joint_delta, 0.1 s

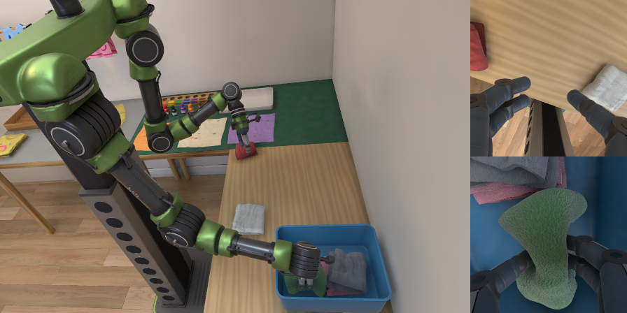R joints 14 17 71 39 -97 79, 557 -266 78, 0 0 -100, -1 -100 0, 20, tips 0 -18 144, 12 19 146, -12 19 146. L joints 24 -17 129 47 -108 103, 350 242 206, 3 -7 -100, 33 -94 7, 42, tips 0 30 145, 12 -29 147, -12 -29 147. Torso joints 758. Base. Camera 542 -756 1062, -18 73 -66, 98 9 -17

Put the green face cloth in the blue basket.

R497505466498520479485t500507497i500493498m500494498 L500500500500500500501t500501500i500499500m500500500 B500500500
